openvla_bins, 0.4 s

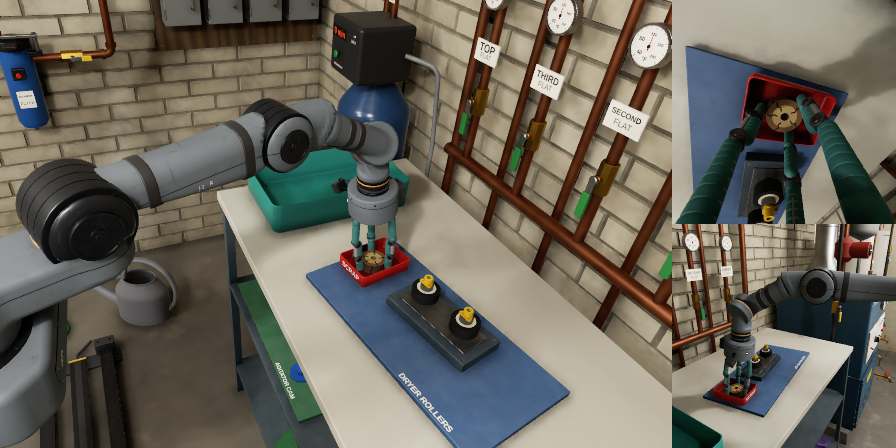R 82 74 1125, 5 75 66, -5 -66 75, 55. Base. Camera 1602, 7 -81 -58

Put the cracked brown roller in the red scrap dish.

127 130 129 127 128 128 92 128 128 128
